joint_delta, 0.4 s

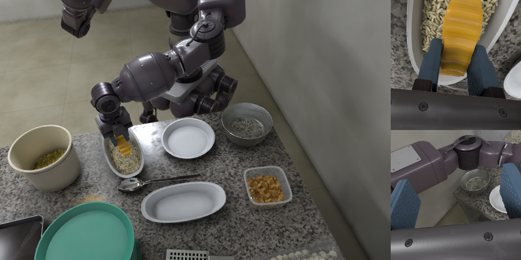R joints 64 16 -19 125 -105 62 11, 456 98 1289, -1 100 -7, 99 0 -15, 94. L joints 79 46 -73 62 -94 78 -82, 754 248 893, 0 0 -100, -91 41 0, 32. Torso joints 218. Camera 1116 798 1594, -55 -38 -74, -55 84 -2

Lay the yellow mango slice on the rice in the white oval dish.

L502498499497497497491499
